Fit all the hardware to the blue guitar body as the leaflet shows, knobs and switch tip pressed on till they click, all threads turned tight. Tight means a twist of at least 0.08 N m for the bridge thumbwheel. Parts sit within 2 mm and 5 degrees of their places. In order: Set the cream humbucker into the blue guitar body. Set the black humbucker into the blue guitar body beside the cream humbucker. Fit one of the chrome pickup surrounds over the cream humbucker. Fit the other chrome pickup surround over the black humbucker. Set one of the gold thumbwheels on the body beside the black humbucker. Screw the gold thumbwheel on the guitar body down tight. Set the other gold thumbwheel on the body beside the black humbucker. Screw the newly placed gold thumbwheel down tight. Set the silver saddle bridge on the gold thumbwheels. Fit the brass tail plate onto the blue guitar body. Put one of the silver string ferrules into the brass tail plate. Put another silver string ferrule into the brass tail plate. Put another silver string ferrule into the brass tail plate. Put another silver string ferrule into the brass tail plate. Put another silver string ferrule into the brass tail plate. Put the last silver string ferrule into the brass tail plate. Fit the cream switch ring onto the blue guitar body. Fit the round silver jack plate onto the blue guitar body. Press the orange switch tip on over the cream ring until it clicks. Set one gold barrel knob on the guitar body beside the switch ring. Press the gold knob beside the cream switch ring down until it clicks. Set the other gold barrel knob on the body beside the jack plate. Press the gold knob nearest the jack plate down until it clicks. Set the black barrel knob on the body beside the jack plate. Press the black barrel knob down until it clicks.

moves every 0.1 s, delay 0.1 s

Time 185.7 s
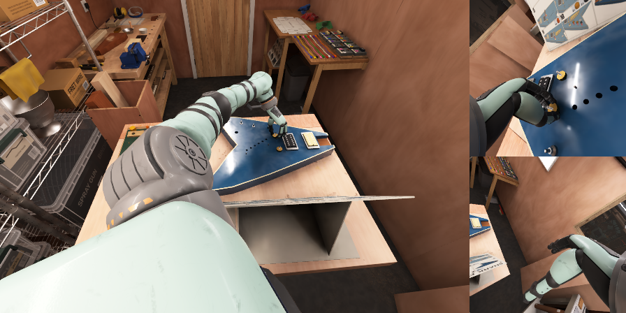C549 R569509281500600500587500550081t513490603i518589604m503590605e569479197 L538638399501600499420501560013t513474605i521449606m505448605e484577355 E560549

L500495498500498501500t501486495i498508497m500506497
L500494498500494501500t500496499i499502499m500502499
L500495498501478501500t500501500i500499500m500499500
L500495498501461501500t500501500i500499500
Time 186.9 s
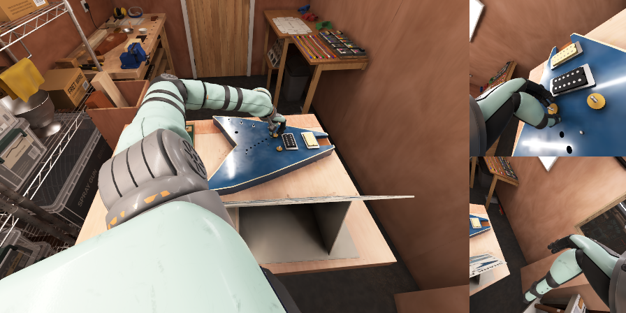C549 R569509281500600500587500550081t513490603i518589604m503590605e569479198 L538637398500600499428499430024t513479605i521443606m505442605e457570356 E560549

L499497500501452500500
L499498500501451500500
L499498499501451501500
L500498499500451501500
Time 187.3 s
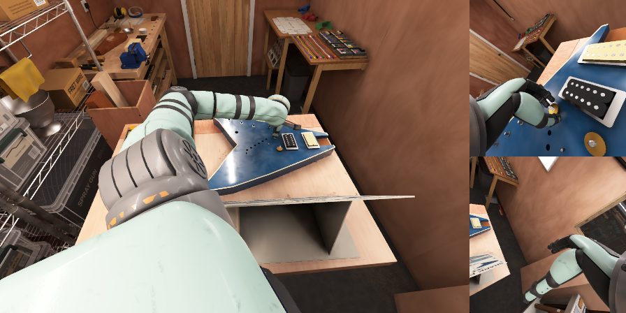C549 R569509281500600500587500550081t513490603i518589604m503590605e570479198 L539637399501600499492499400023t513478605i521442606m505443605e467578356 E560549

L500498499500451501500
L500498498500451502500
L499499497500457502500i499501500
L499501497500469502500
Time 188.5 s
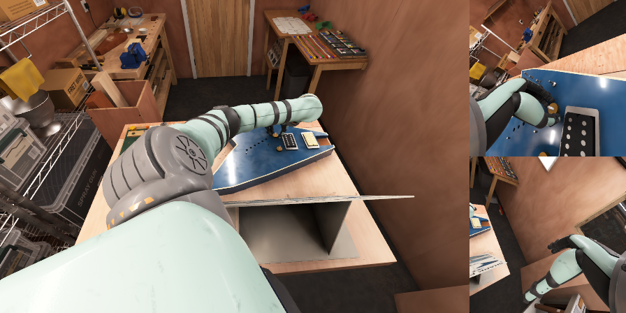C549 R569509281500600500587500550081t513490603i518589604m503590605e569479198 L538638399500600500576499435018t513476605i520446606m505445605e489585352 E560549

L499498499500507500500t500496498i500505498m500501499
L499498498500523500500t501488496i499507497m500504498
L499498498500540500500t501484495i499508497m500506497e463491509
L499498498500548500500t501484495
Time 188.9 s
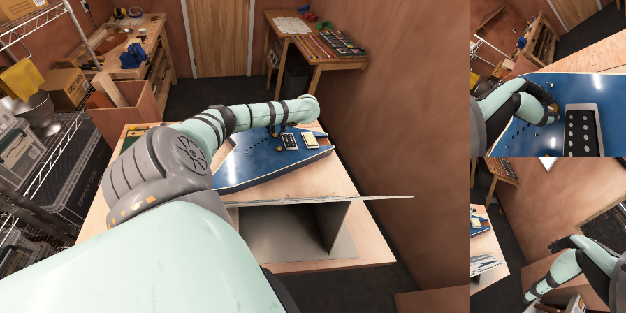C549 R569509281500600500587500550081t513490603i518589604m503590605e569479198 L538638399500600500558500418015t513474604i520448606m505447605e479583354 E560549

L499498498500550499500t501483494i498509497m500507497
L499498499500551499500t502482494i498510497m500508497
L499498499500551499500t502481493i498511496
L500498499500550500500
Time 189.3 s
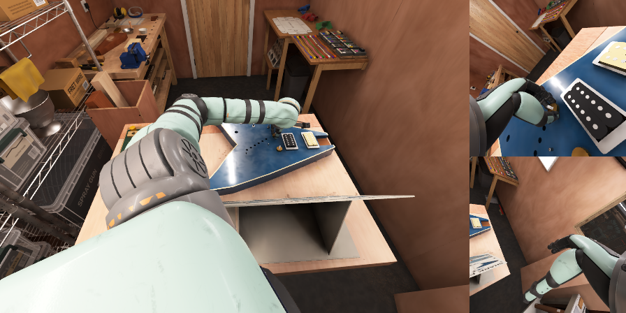C549 R569508281500600500587500550081t513490603i518589604m503590605e569479198 L538638399500600500486500401013t513473604i521448606m505447605e463576356 E560549

L500498499499550500500m500509496
L500498498499547499500
L499498498499544499500
L499497499500541499500
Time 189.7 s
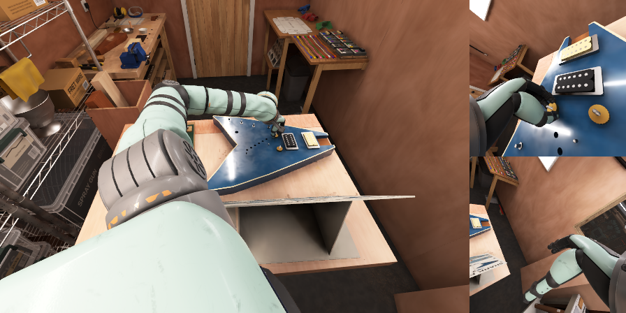C549 R569509281500600500587500550081t513490603i518589604m503590605e570479198 L538638399499600499423499436013t512473604i521449606m505447605e457568356 E560549

L500497499500541499500
L500497499500543499500
L500497499500546499500
L500497498500549499500
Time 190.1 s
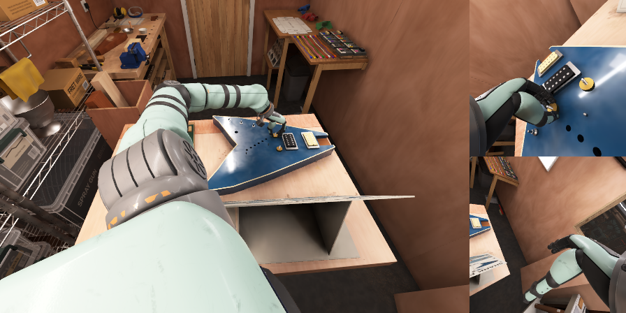C549 R569508281500600500587500550081t513490603i518589604m503590605e569479198 L538638399499600499400499495013t513473604i521448606m505447605e463575356 E560549

L501497498500550499500
L501497498501544500500
L501497497501526500500
L500497497
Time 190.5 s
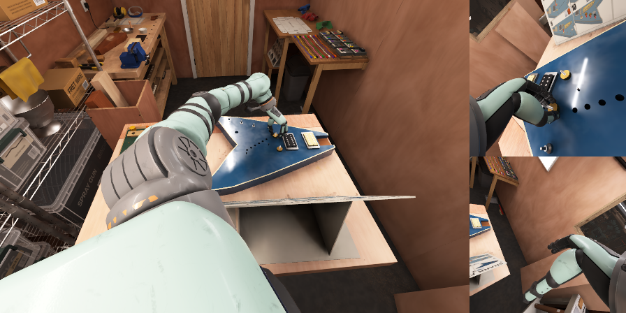C549 R569509281500600500587500550081t513490603i518589604m503590605e569479197 L538638399501600499418501558013t513473604i521448606m505447605e484577355 E560549

hold
hold
L500495497500498501500t502487496i498507498m500505498
L500494497500494501500t501497499i499502499m500501499
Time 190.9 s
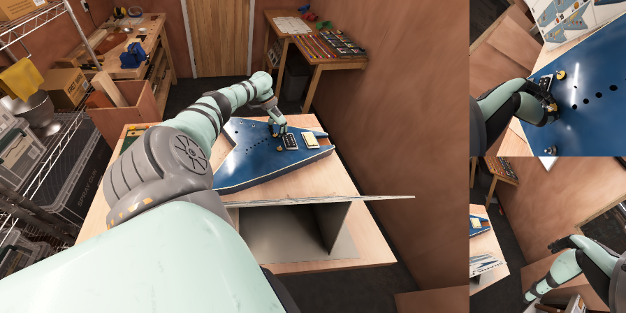C549 R569508281500600500587500550081t513490603i518589604m503590605e569479197 L538638399501600499420501560013t513474604i521449605m505448605e484577355 E560549

L500494498501477501500t500501500i500499500m500499500
L499495498501460501500t500501500i500498500m500499500e446496502
L498496498500453500500t500501500i500498500m500497501e448487500
L498498498500452500500t500502500i500498500m500497500e460482500
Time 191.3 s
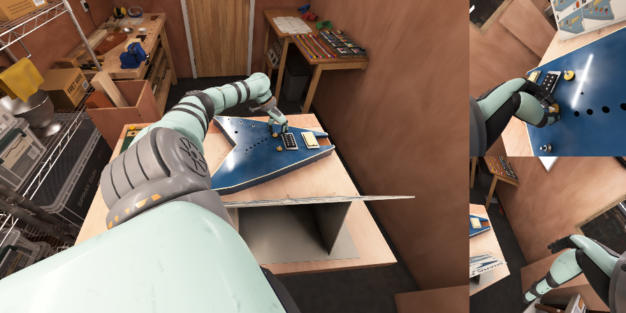C549 R569509281500600500587500550081t513490603i518589604m503590605e569479197 L538637399499600500403499523017t513476605i521447606m505447605e465575356 E560549

L499499499500454500500t500503500i500497500
L500499499500456499500t500502500i500497500
L501499498500459499500
L501498497500460499500e497502499
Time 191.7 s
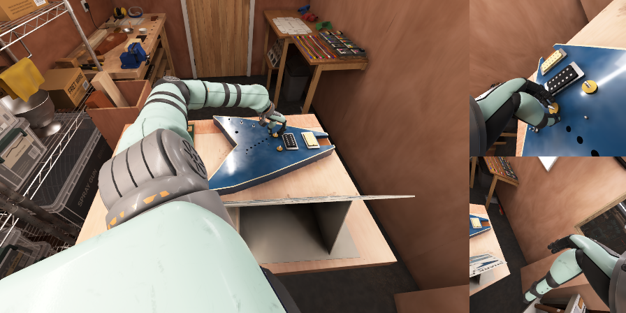C549 R569509281500600500587500550081t513490603i518589604m503590605e570479198 L538637399499600499410499456022t513478605i521444606m505444605e458565357 E560549

L500498498500458500500
L499497499501455500500i499500500m500499501
L499497500501452500500
L500498500501451500500
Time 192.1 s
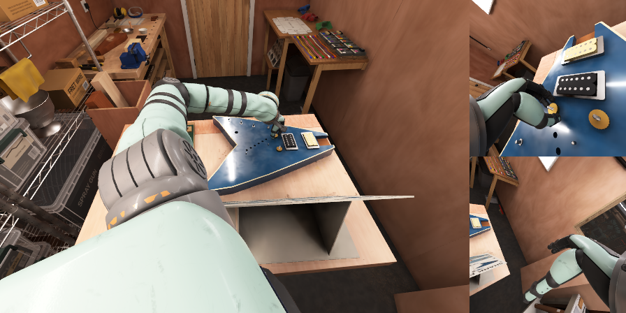C549 R569509281500600500587500550081t513490603i518589604m503590605e570479198 L538637399500600499455499411023t513478605i521443606m506443605e461572357 E560549

L500498499501451501500
L500498499500451502500
L500498499500451501500
L500498498500451501500
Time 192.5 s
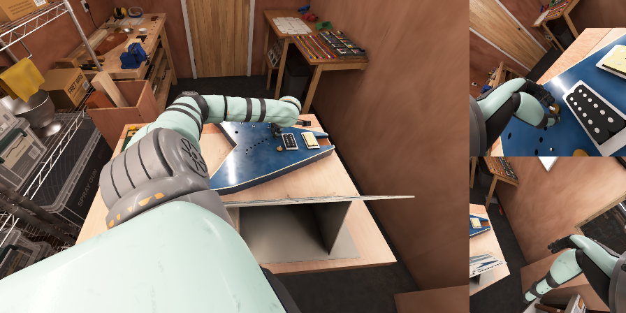C549 R569509281500600500587500550081t513490603i518589604m503590605e569479198 L538637399501600499527499404023t513478605i520443606m505443606e475581355 E560549

L499499497500456502500
L499501497500468502500
L499501497500481501500
L499500498500491501500
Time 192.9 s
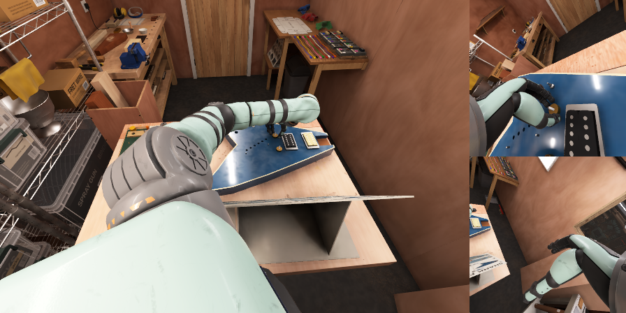C549 R569509281500600500587500550081t513490603i518589604m503590605e569479198 L538638399501600500574499433023t513478605i520443606m505443606e488584352 E560549

L499499498
hold
hold
L499498498500502500500t500495500i500506500m500505500
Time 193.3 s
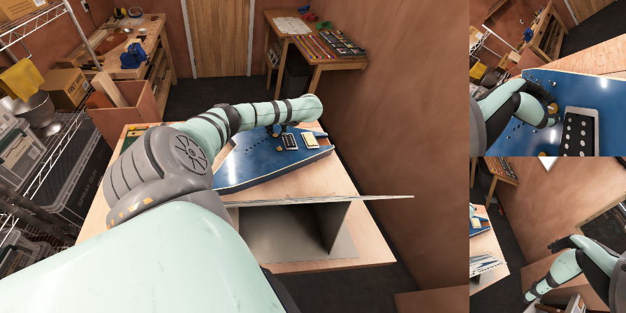C549 R569509281500600500587500550081t513490603i518589604m503590605e569479198 L538638399500600500578500437023t513478605i520443606m505443606e490584352 E560549

L499498499500503500500m500506500
L499498499500503500500t500495500i500506500m500506500
L499498498500507500500t500500499i500505500m500501500
L499498498500523499500t500491498i499504499m500504498
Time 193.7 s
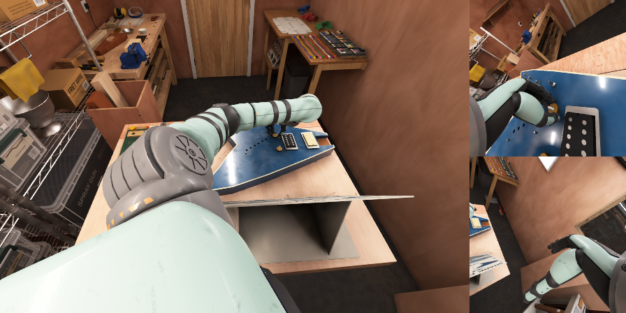C549 R569509281500600500587500550081t513490603i518589604m503590605e569479198 L538638399500600500574500433017t513476605i521448606m506447606e487584352 E560549

L500499499500540499500t501484495i498507497m499507496
L499498499500549500500t501479493i498510496m499509496
L499498498500551500500e458481508
L499498498500550499500t501480493m500509496
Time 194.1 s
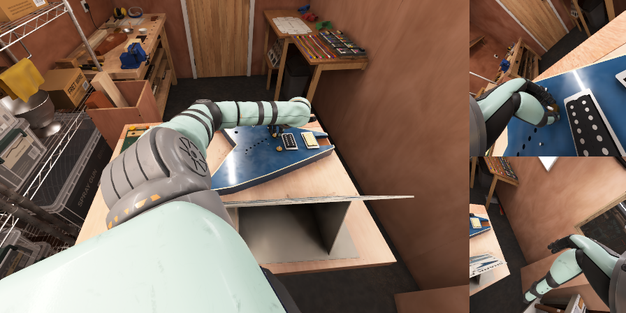C549 R569509281500600500587500550081t513490603i518589604m503590605e569479198 L538638399500600500524500403014t514475604i520449606m505448605e471579355 E560549

L499498498499550499500
L499498498500551500500
L499498498500550499500
L499498498499547499500
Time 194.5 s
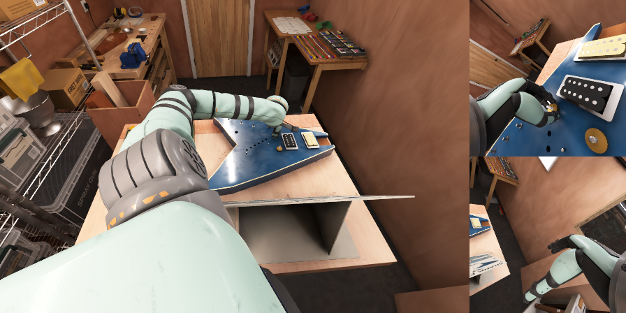C549 R569509281500600500587500550081t513490603i518589604m503590605e569479198 L538638399499600500450499414013t514474604i521448606m505448605e458570356 E560549

L499498498499544499500
L499498499500542499500
L499498499500541499500
L499497499500542500500
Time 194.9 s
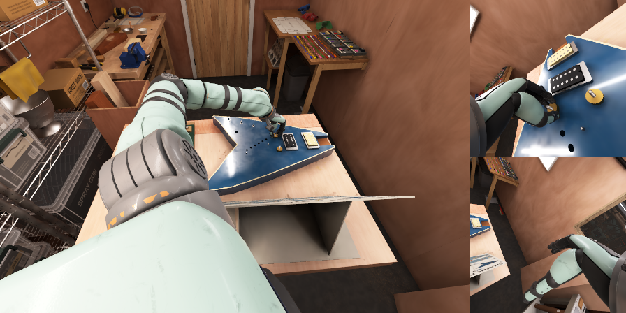C549 R569509281500600500587500550081t513490603i518589604m503590605e569479198 L538638399499600500407499463013t513474604i521448606m505447605e458569357 E560549

L499497499500546499500
L500498499499549499500
L500498499500550499500
L500497498501544499500
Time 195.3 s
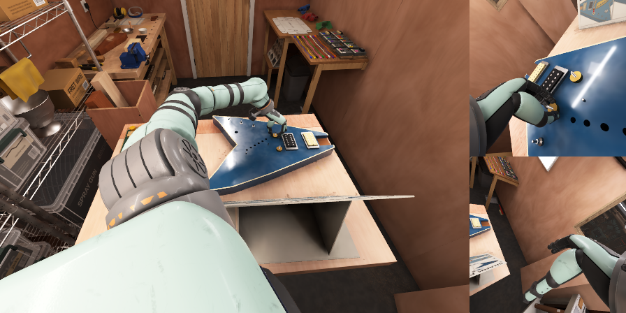C549 R569509281500600500587500550081t513490603i518589604m503590605e569479198 L538638399500600499405500531013t514473604i521448606m505447605e474577356 E560549

L500497497501526500500t500483494i497512496
hold
L499497498
hold
